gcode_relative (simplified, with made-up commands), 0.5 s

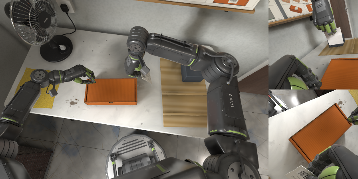R 468 -153 199, -4 -56 -83, 4 83 -56, 0, tips 15 41 124, 24 54 125, 6 52 125, -10 42 57, -22 41 52. L 530 88 135, -20 -49 -85, -36 84 -41, 0, tips 16 -42 123, 24 -50 126, 6 -49 124, -10 -41 61, -22 -40 55. Base. Camera 183 -19 809, 33 -12 -94, -30 -95 1

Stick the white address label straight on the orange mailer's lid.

T1 G91 G1 X2.7 Y30.0 Z-2.1 A-0.3 B-0.3 C17.2 S0.0
T2 G91 G1 X-0.1 Y0.3 Z0.0
